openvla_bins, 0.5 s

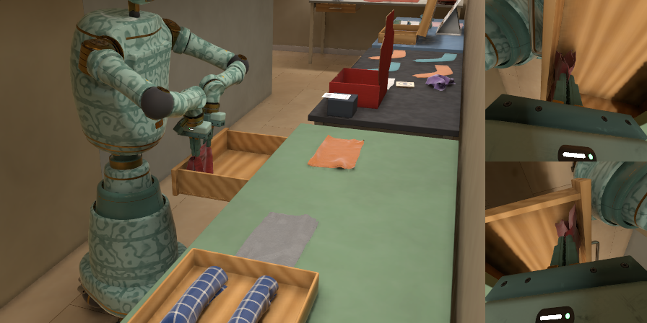R -166 -32 1941, 1 85 53, -94 -17 29, 3. L -132 -67 2030, -10 96 25, 93 18 -32, 3. Base. Camera 1512, 0 -93 -38

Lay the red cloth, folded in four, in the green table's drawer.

151 147 126 131 124 136 4 151 147 126 131 125 136 7 128 128 128
